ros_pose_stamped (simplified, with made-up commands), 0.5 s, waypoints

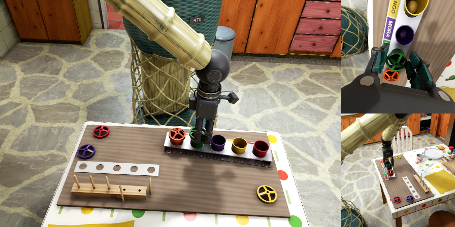R 599 -144 797, 0 0 -100, 87 -50 0, 53. Camera 1096 -445 1401, -68 26 -68, 35 94 2
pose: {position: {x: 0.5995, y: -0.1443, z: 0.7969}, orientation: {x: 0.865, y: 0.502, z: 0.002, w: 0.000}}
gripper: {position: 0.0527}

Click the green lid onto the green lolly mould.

pose: {position: {x: 0.5999, y: -0.1447, z: 0.7867}, orientation: {x: 0.865, y: 0.502, z: 0.002, w: 0.000}}
gripper: {position: 0.0428}
